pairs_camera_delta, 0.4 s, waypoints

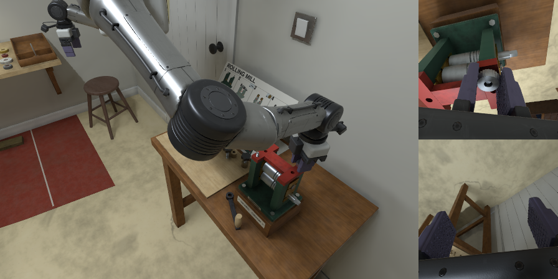R -645 -428 1180, 0 74 67, -11 -67 73, 94. L 259 66 697, 0 74 67, 23 66 -72, 26. Base. Camera 767, 0 -74 -67

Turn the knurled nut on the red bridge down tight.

R: position x=+0 y=+0 z=+0 | L: position x=+0 y=+1 z=-1 rotation rx=-0.1 ry=+36.9 rz=+33.8 grip=-26 | base forward=+0 left=+0 turn_left=+0.0
